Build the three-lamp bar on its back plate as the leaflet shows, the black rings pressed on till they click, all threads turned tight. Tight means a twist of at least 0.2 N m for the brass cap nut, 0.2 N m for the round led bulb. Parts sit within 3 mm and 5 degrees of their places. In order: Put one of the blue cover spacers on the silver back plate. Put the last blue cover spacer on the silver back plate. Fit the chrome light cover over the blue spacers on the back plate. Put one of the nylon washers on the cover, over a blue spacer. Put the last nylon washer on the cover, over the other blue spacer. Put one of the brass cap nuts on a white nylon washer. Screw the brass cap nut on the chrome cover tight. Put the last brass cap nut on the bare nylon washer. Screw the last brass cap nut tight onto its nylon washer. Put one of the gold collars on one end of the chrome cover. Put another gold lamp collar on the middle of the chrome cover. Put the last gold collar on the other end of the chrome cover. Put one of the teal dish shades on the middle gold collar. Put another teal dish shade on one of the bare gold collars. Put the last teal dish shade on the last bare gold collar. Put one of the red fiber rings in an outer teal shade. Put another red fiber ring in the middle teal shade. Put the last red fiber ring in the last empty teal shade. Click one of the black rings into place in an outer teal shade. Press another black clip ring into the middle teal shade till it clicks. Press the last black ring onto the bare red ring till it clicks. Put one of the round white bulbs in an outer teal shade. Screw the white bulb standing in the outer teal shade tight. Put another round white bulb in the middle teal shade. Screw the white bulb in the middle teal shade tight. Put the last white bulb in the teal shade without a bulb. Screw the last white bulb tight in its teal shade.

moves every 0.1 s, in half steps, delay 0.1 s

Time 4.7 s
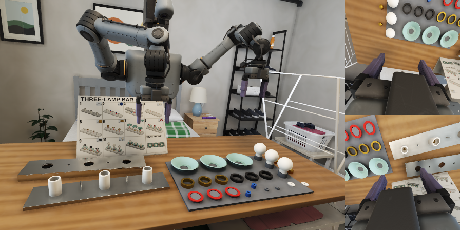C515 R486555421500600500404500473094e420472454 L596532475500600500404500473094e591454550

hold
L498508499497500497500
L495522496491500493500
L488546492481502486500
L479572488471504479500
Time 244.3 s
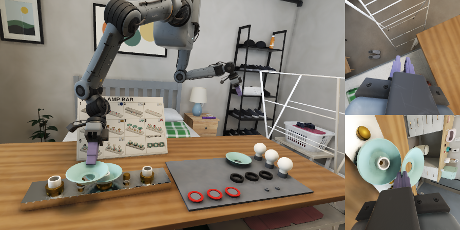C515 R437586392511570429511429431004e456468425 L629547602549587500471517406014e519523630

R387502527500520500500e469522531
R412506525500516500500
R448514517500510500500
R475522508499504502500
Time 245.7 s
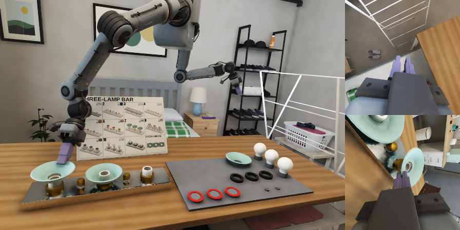C515 R412591398501570429501429430004e447476435 L629547602549587501471517406014e519523631

R499512502500502500500
R500512500
R500510500
R500510500
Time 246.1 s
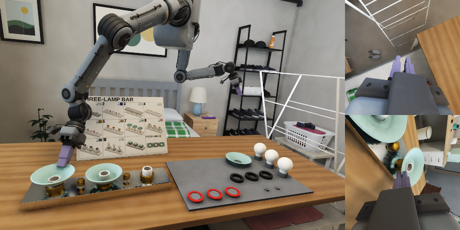C515 R412594398500570429501429430004e447478437 L629547602549587501471517406014e519523631

R500512500
R500512500
R500510500
R500510500
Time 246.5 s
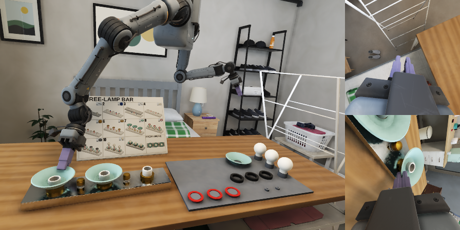C515 R412596398500570429501429430004e446480439 L629547602549587501471517406014e519523631

R500510500
hold
R500502500
hold
hold
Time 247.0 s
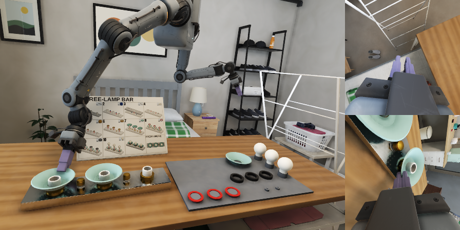C515 R412597398500570428501428430004e446481440 L629547602549587501471517406014e519523631

R500502500500500500512
hold
hold
hold
R501498502
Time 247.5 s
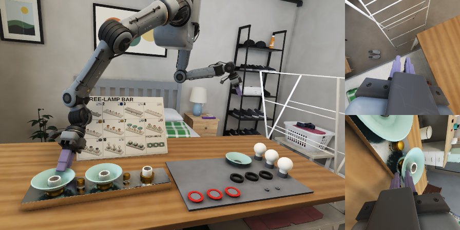C515 R412598398500570428501428430016e446482441 L629547602549587501471517406014e519523631

R501490511
R499480518
R497470524
R506464522500498500500
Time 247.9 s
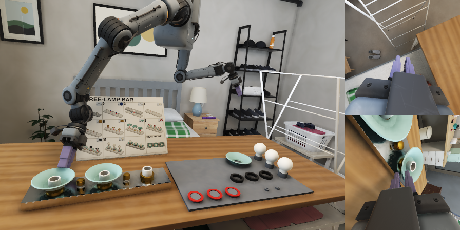C515 R412595401500570428501428430016e446480439 L629547602549587501471517406014e519523630

R531466500501494498500
R558472477501490498500
R587482462500484500500
R609492458500480500500
